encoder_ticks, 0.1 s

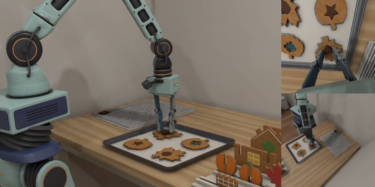R joints 33 40 -4 112 7 27 -49, 392 -268 881, 0 0 -100, -11 99 0, 34. Torso joints 428. Base. Camera -763 -1098 1335, 76 61 -23, 62 -79 -7
2423,2507,1997,3327,2124,2359,1493,34,428,0,0,2048

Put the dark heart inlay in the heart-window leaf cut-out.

2416,2507,1992,3326,2122,2360,1499,33,428,0,0,2048
